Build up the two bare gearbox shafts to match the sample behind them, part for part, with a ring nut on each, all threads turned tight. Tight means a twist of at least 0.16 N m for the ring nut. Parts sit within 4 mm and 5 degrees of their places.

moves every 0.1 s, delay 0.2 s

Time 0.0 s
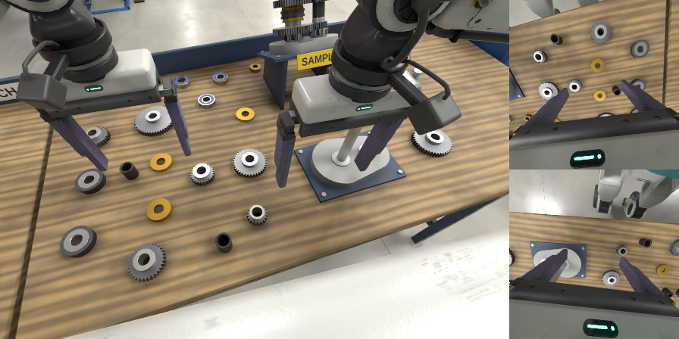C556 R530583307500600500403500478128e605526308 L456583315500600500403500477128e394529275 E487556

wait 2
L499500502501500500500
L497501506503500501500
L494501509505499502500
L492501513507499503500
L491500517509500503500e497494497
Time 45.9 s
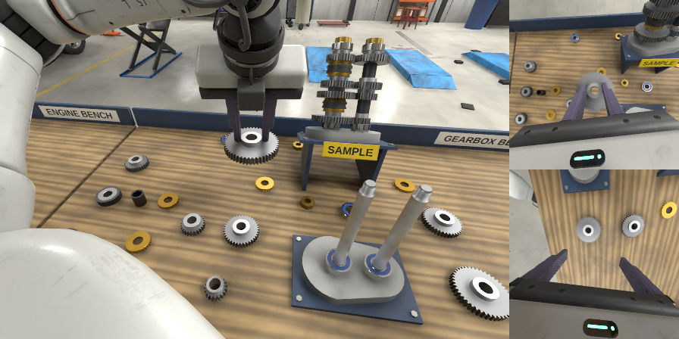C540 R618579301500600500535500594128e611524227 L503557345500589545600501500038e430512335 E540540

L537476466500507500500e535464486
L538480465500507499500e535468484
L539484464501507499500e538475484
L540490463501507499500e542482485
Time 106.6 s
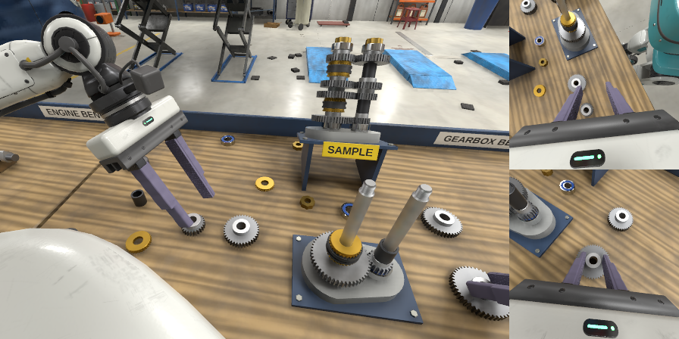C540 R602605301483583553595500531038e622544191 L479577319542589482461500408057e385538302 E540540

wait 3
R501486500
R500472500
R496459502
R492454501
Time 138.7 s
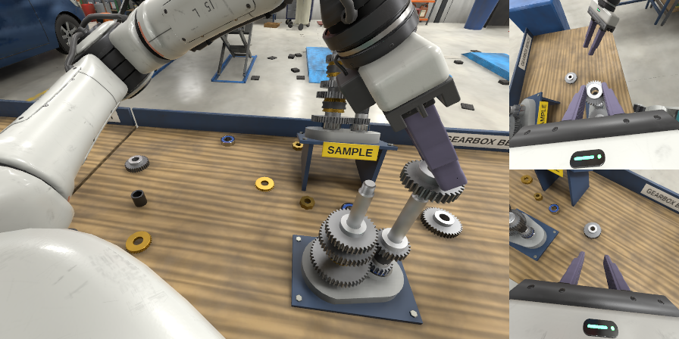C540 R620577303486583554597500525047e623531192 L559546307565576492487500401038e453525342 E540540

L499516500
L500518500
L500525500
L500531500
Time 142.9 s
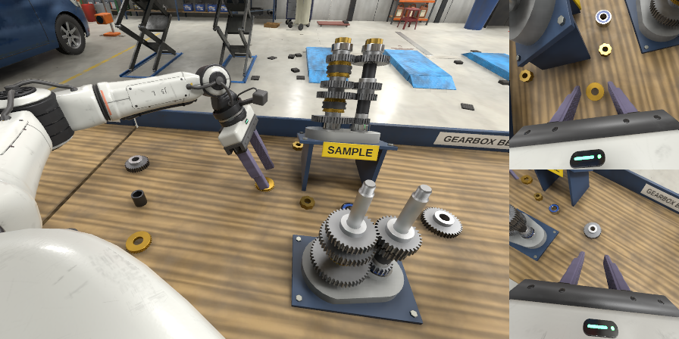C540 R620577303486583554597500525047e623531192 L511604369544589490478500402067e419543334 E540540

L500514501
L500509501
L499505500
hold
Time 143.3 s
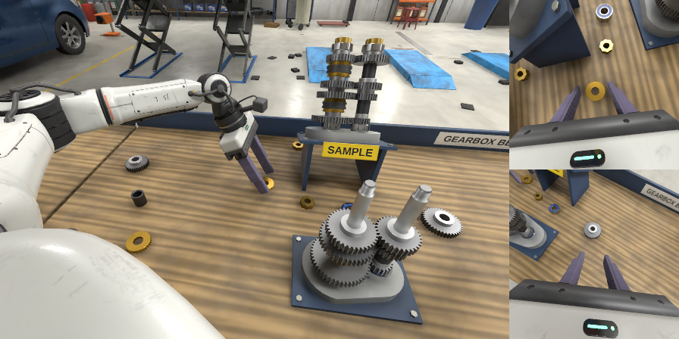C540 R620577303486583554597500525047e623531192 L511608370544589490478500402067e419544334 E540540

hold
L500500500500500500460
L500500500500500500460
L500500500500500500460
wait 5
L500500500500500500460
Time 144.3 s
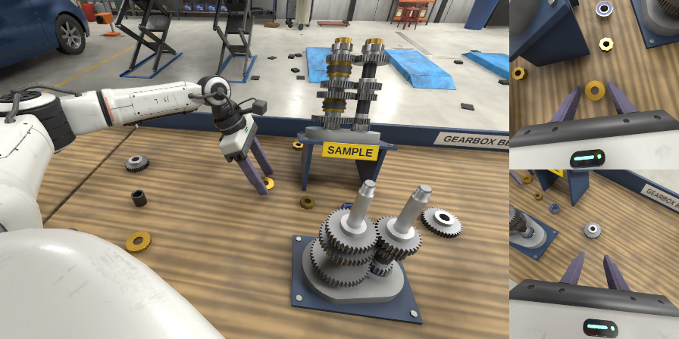C540 R620577303486583554597500525047e623531192 L511609370544589490478500402064e419545334 E540540

L500500500500500500490
L500500500500500500490
L500500500500500500490
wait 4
L500487500
L501475500
L502466496
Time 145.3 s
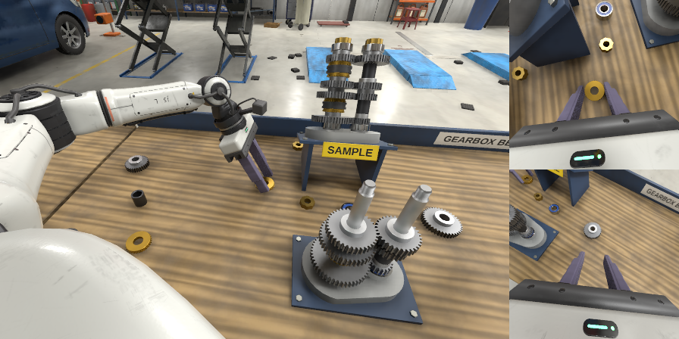C540 R620577303486583554597500525047e623531192 L511609370544589490478500402049e419545334 E540540

L505464490500499500500
L510463481
L514463472
L516463468499499500500
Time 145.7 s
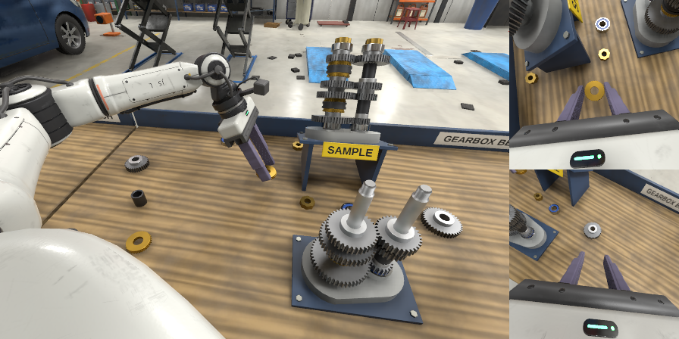C540 R620577303486583554597500525047e623531192 L512596368544589491479500402049e418542334 E540540

L516463468e506488504
L516463469500499500500
L516463469500499500500
L516463468
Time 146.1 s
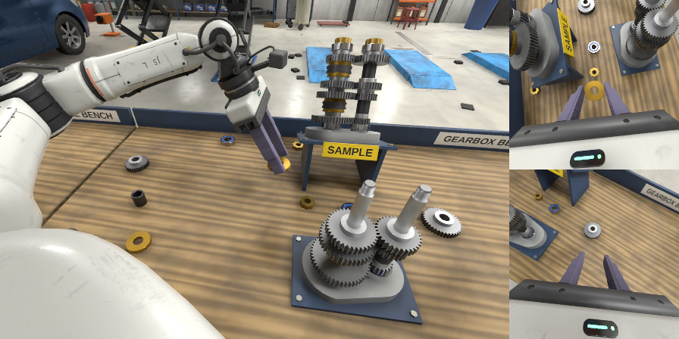C540 R620577303486583554597500525047e623531192 L519580355544589492481500402049e420538335 E540540

L516463468499499500500
L516464468
L517466467500499499500
L518469465500499499500
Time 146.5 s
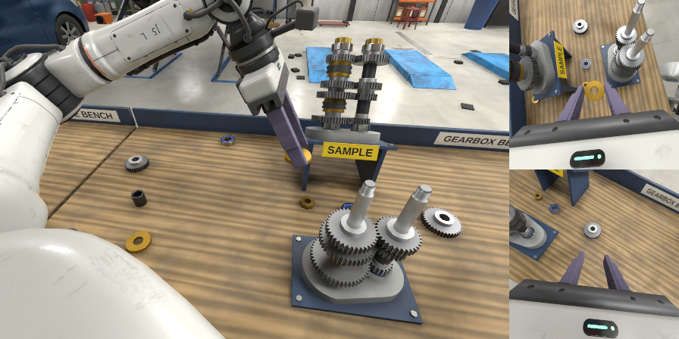C540 R620577303486583554597500525047e623531192 L525564341544589492483500401049e427532338 E540540

L519474461500499500500
L521482458499499500500e528481503
L522489458499499500500
L518495465
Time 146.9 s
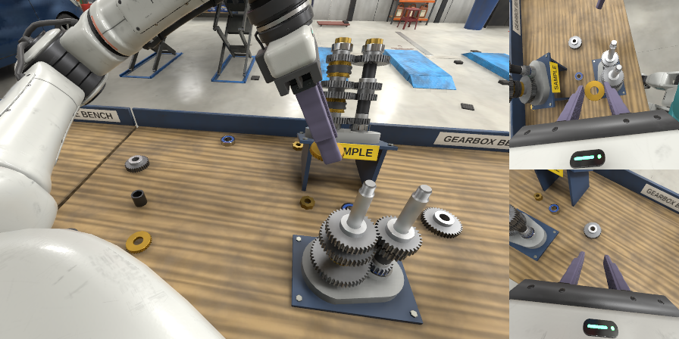C540 R620577303486583554597500525047e623531192 L533551326545589494485501401049e438526340 E540540

L513499473500499499500
L507500486
hold
L500500500
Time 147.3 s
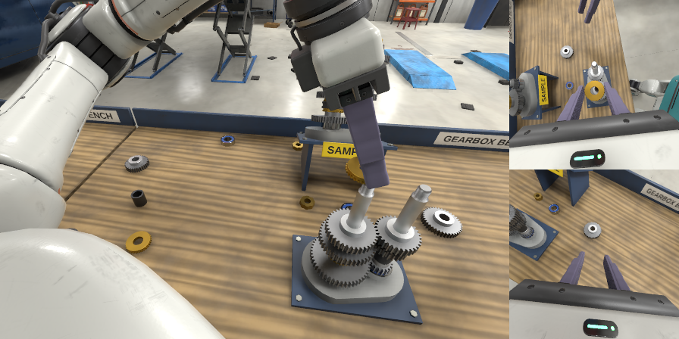C540 R620577303486583554597500525047e623531192 L541548310545589494487500401049e448520341 E540540

hold
hold
L500506500
L500512500
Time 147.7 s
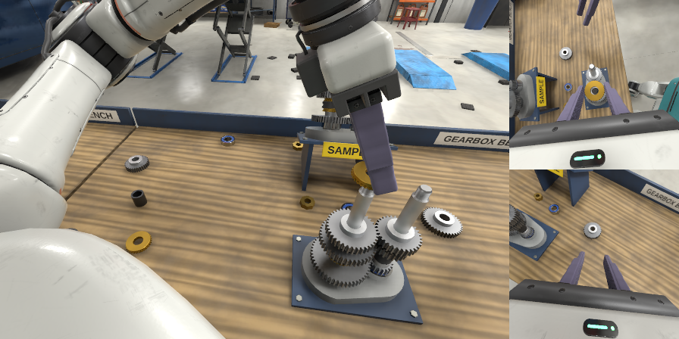C540 R620577303486583554597500525047e623531192 L542548309545589494487500401049e449520341 E540540

L500515500
L500516500
L500519500
L500521500
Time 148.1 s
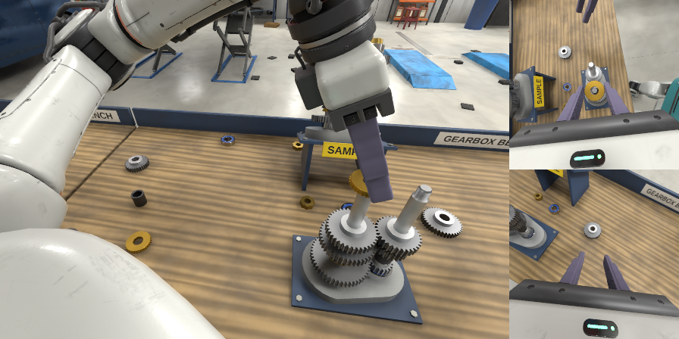C540 R620577303486583554597500525047e623531192 L542553309545589494487500401049e448523341 E540540

L500528500
L500533500
L500528500
L500519500500500500510
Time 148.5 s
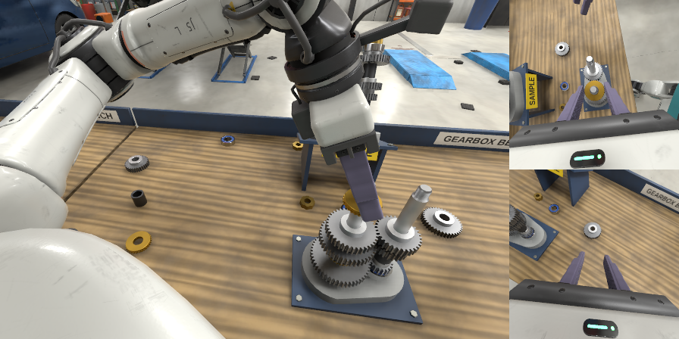C540 R620577303486583554597500525047e623531192 L542562309545589494487500401049e446527342 E540540

L500510500500500500508
hold
hold
hold
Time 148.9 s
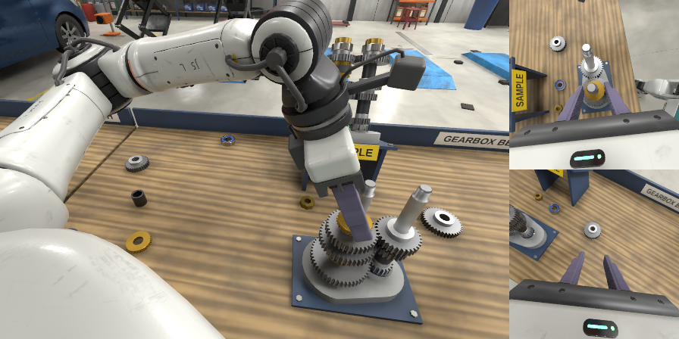C540 R620577303486583554597500525047e623531192 L542571309545589494486500401060e445531342 E540540

hold
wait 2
L485494503
L469489506500500500488
L457491510500501500500e451498489
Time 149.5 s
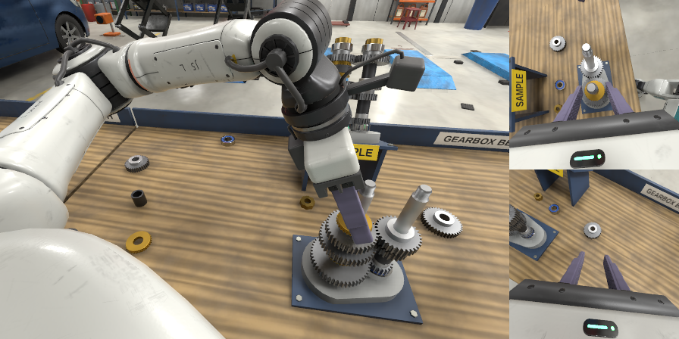C540 R620577303486583554597500525047e623531192 L542571309545589494487500401057e445531342 E540540

L451496514
L450504518
L450511520500501501500
L451515521
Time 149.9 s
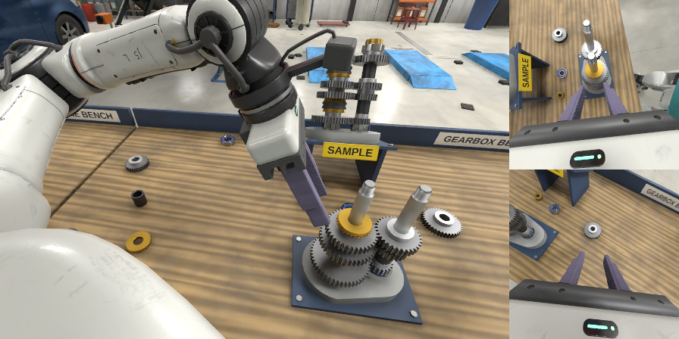C540 R620577303486583554597500525047e623531192 L525568313546589494486500401045e425531337 E540540

L451515522500501501500
L452515522500502501500
L452515522
L452516521
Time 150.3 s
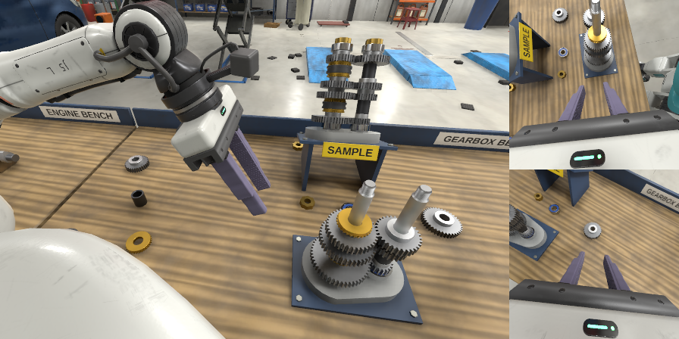C540 R620577303486583554597500525047e623531192 L503574322545589493485500401045e401534322 E540540

L452516521500501501500e475501463
L452516522
L452516522500501500500
L451516521500501501500
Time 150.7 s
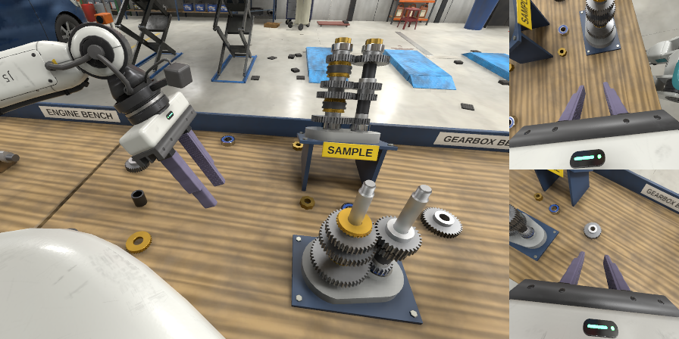C540 R620577303486583554597500525047e623531192 L480581333545589492483500402045e384534300 E540540

L452515522500502501500
L453516522e495503487
L453519521
L454522521501501501500
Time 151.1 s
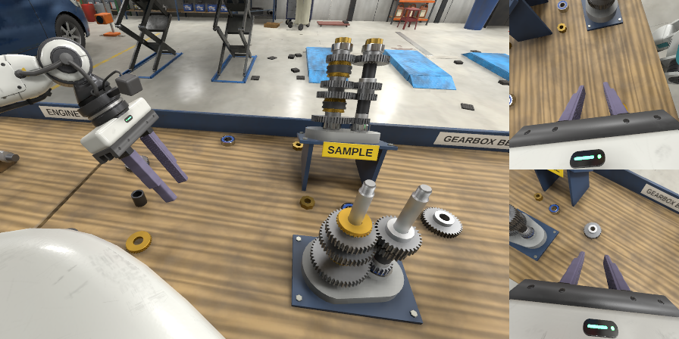C540 R620577303486583554597500525047e623531192 L461587342545589491481500402045e381533292 E540540

L457524519
L465523516500501501500
L474519512
L486511507
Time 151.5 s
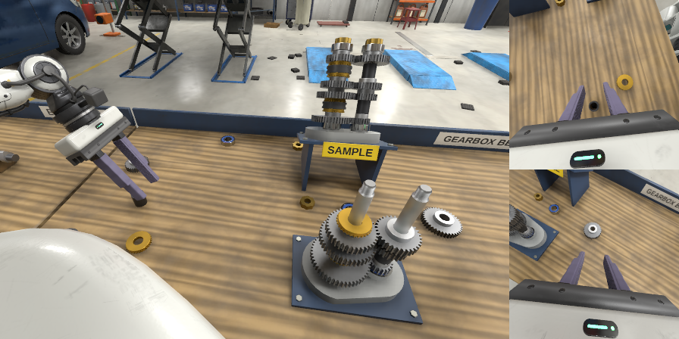C540 R620577303486583554597500525047e623531192 L441596350545589490479500402045e379534289 E540540

hold
hold
hold
hold
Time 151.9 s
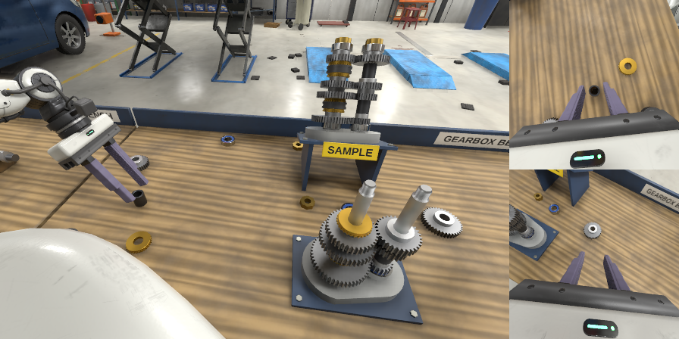C540 R620577303486583554597500525047e623531192 L434601354545589490479500402045e380534290 E540540

L500507500
L500513500
L500513500
L500509501
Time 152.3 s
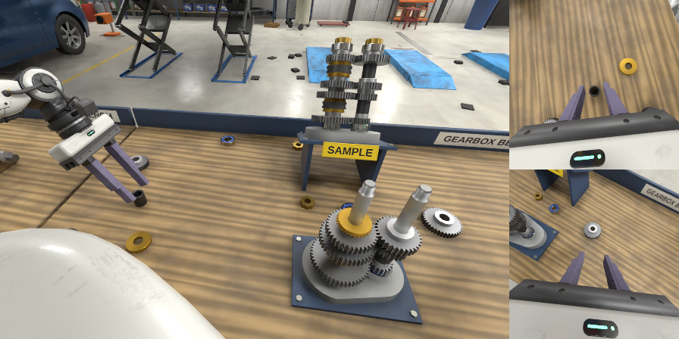C540 R620577303486583554597500525047e623531192 L434602354544589490479500402045e380534290 E540540

L500505500
hold
hold
L500500500500500500460
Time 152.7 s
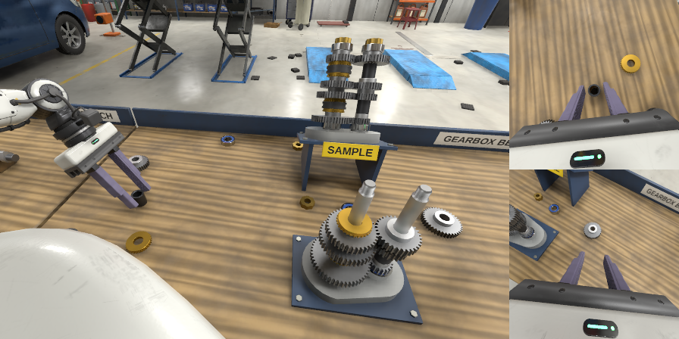C540 R620577303486583554597500525047e623531192 L434607354544589490479500402045e380534291 E540540

L500500500500500500460
L500500500500500500460
hold
L500500500500500500462
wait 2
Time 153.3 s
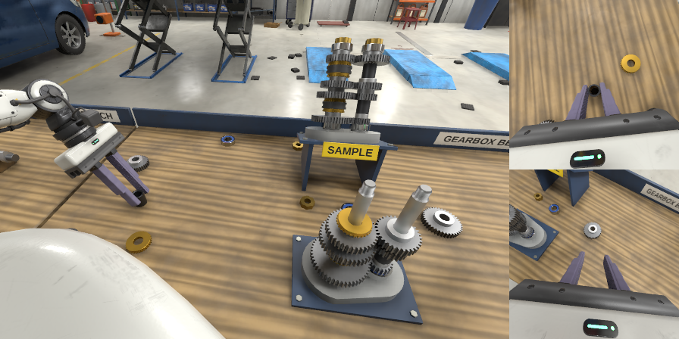C540 R620577303486583554597500525047e623531192 L434607354544589490479500402029e380534290 E540540

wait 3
L501486500e499504498
L502473500
L509466496
L519466492500500500500
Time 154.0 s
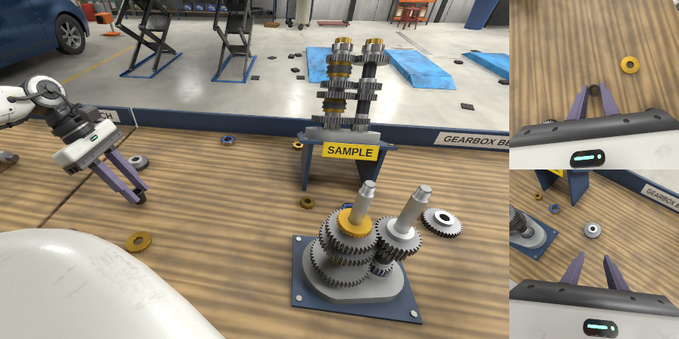C540 R620577303486583554597500525047e623531192 L435603354545589490479500402029e380534290 E540540

L531469488
L541473485
L546475483500499499500
L546475483e505502513
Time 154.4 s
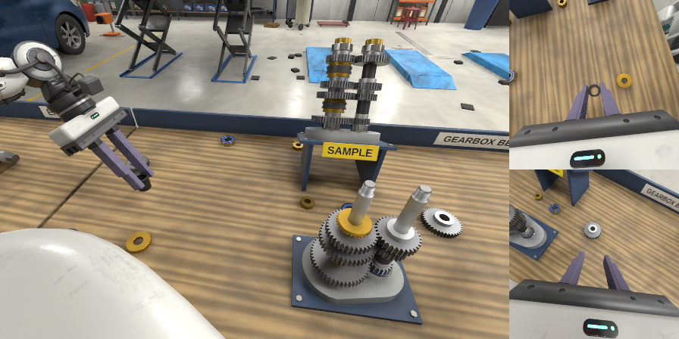C540 R620577303486583554597500525047e623531192 L445589350544589491479500402029e380533289 E540540

L545474483499499499500e508504520
L546474483
L546475483500499499500
L546475483
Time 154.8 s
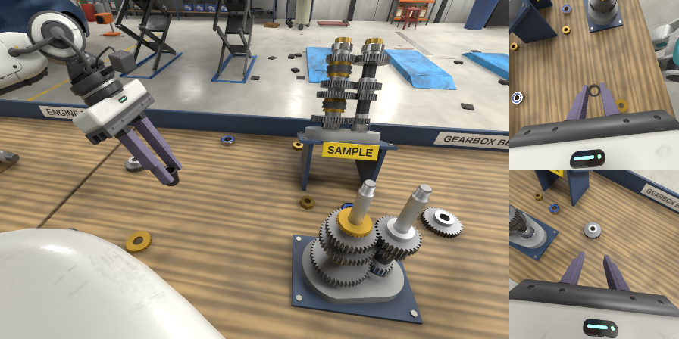C540 R620577303486583554597500525047e623531192 L465578342544589491481500402029e382534295 E540540

L545475483
L545475483499499500500
L545475483
L546474483500499499500
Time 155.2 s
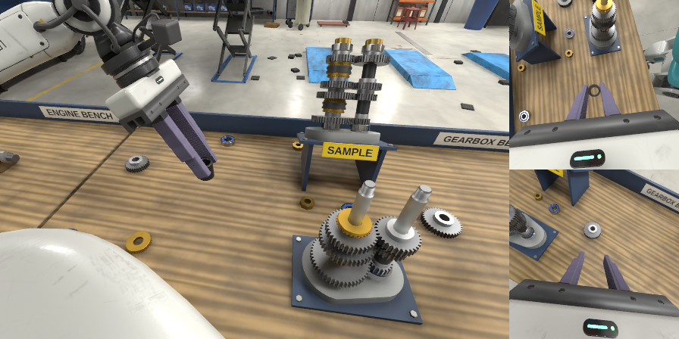C540 R620577303486583554597500525047e623531192 L485567335544589492482500402029e389534309 E540540

L546474482
L546475483
L546476483500499499500e551487530
L546478483e551483524
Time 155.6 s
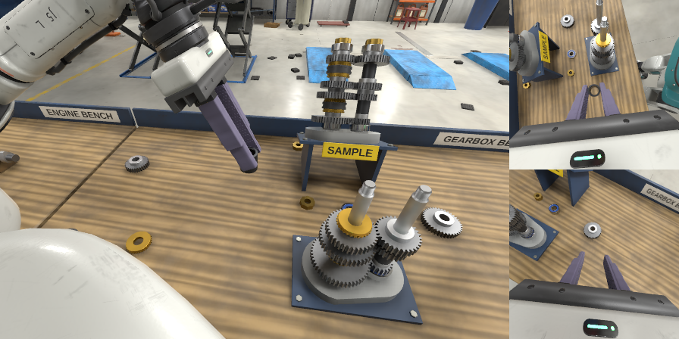C540 R620577303487583554597500525047e623531192 L505556327544589493483500401029e406533327 E540540

L548480482500499499500e552482519
L549485481
L550490481500499499500
L551494481500499499500
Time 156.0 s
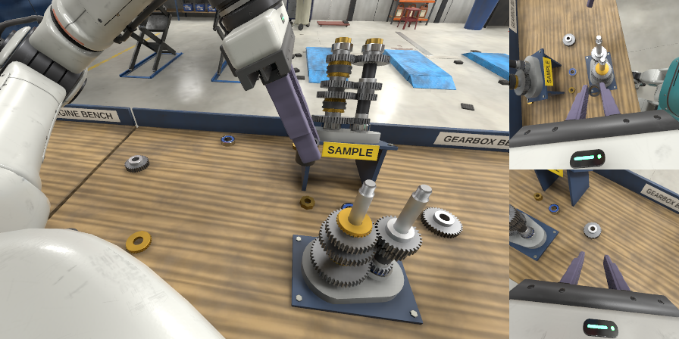C540 R620577303487583554597500525047e623531192 L525546319544589493484500401029e430526338 E540540

L551498481500499499500
L549501482
L541502485500499499500
L531501488
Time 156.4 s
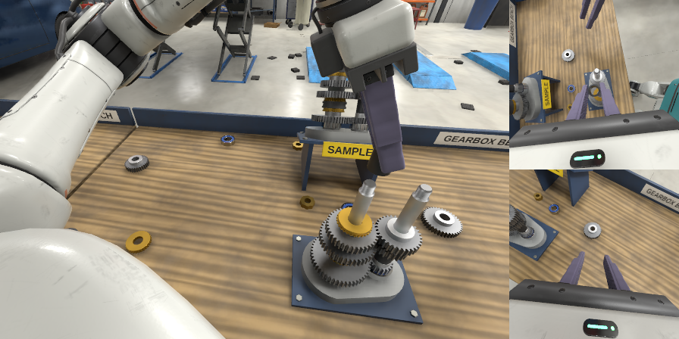C540 R620577303487583554597500525047e623531192 L547545311544590493486500401029e453520341 E540540

L517500494
hold
L500500500
hold
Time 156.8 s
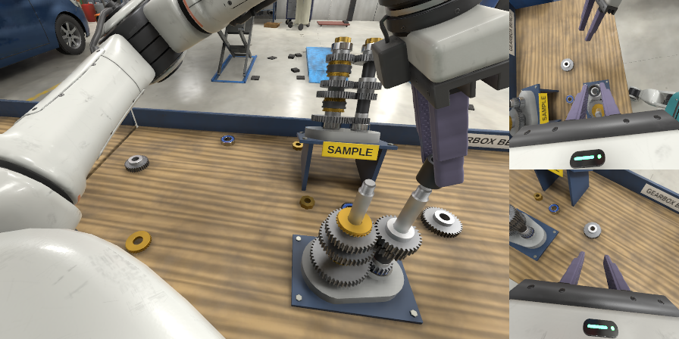C540 R620577303486583554597500525047e623531192 L558545307545589494486500401029e467518339 E540540

L500500500
hold
hold
L500506500
L500513500
